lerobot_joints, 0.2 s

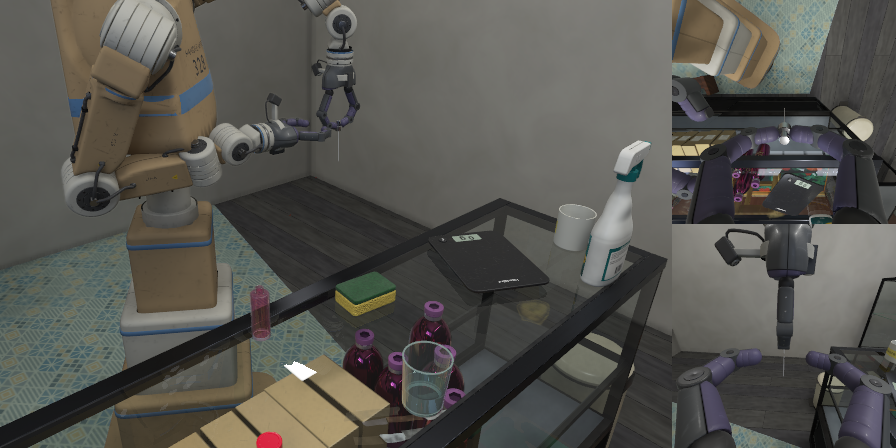R joints -30 -7 -22 130 -19 -20 78, 344 -15 210, 82 57 -4, 57 -82 0, 46, tips 0 -32 130, 0 31 130. L joints 120 -14 -126 78 -53 36 40, 396 21 192, 0 0 -100, 82 57 0, 10, tips 0 14 130, 0 -13 131. Torso joints 629. Camera 170 -1243 585, 16 88 -45, 99 -17 2
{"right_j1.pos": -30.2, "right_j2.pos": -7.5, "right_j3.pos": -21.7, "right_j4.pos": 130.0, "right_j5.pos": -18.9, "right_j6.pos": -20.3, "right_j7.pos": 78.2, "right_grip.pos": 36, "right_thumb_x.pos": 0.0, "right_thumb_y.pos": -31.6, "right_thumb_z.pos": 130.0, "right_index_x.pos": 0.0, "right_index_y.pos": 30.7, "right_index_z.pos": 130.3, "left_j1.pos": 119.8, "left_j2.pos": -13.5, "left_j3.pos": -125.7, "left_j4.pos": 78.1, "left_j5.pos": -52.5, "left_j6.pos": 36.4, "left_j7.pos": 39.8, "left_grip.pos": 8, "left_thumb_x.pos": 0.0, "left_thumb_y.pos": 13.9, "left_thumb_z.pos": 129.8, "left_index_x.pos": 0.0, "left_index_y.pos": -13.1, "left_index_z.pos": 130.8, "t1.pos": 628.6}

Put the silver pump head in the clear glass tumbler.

{"right_j1.pos": -24.9, "right_j2.pos": -7.5, "right_j3.pos": -24.8, "right_j4.pos": 126.3, "right_j5.pos": -14.6, "right_j6.pos": -21.6, "right_j7.pos": 77.9, "right_grip.pos": 30, "right_thumb_x.pos": 0.0, "right_thumb_y.pos": -28.3, "right_thumb_z.pos": 130.0, "right_index_x.pos": 0.0, "right_index_y.pos": 26.0, "right_index_z.pos": 130.3, "left_j1.pos": 119.8, "left_j2.pos": -13.6, "left_j3.pos": -125.8, "left_j4.pos": 78.0, "left_j5.pos": -52.5, "left_j6.pos": 36.4, "left_j7.pos": 39.8, "left_grip.pos": 0, "left_thumb_x.pos": 0.0, "left_thumb_y.pos": 5.9, "left_thumb_z.pos": 124.8, "left_index_x.pos": 0.0, "left_index_y.pos": 1.0, "left_index_z.pos": 121.8, "t1.pos": 628.7}
